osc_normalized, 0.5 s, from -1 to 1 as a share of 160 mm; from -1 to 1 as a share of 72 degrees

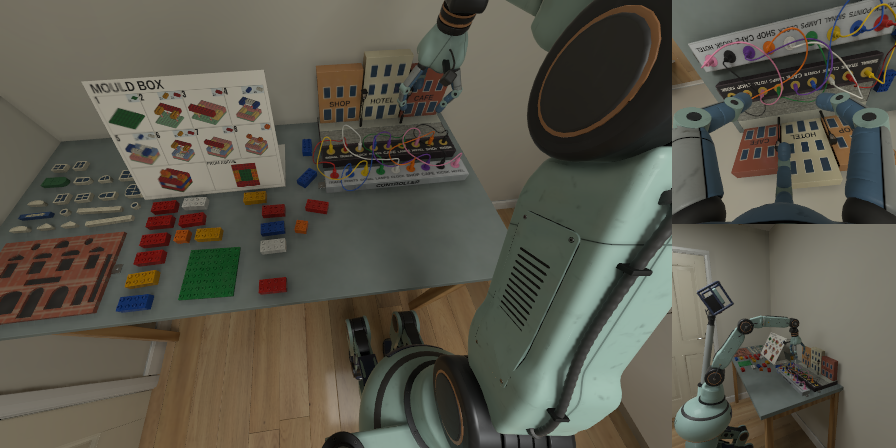R 559 -70 232, 16 0 -99, 65 76 10, 81, tips 0 -49 146, 42 24 147, -42 24 147. Base. Camera 51 202 552, 49 -6 -87, -12 -99 0

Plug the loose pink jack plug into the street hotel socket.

[-0.137, 0.142, 0.146, -0.023, -0.025, 0.128, -0.15, 0.000, 0.000, 0.000, 0.000, 0.000, 0.000, 0.000, 0.000, 0.000, 0.000, 0.000, 0.000]
